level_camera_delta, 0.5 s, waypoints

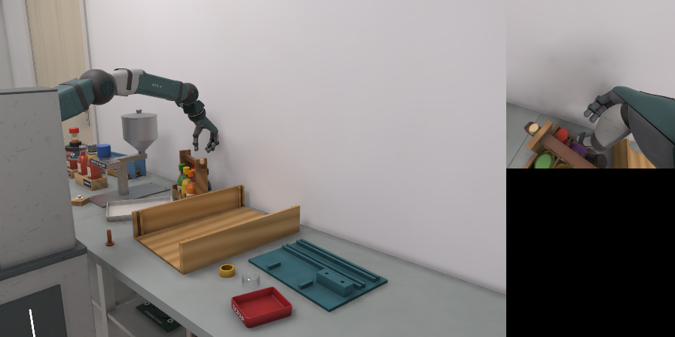R -194 350 1592, -27 95 13, 85 17 50, 31, tips 15 24 124, 24 70 125, 6 70 125. Base. Camera 555, 0 26 97, 100 0 0

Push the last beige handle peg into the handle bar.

R452494470497447462501t500499501i500500500m500501501
